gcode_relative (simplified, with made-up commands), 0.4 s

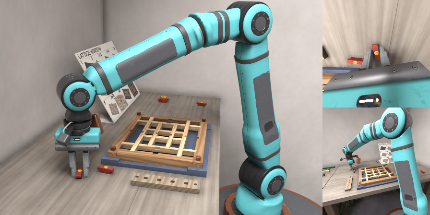R 656 348 815, 0 0 -100, 99 15 0, 21. Camera 398 1089 1264, 5 -95 -32, -100 -7 4

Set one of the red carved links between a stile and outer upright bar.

G91 G1 X-0.4 Y-1.0 Z21.3 A0.0 B0.0 C0.0 S0.3
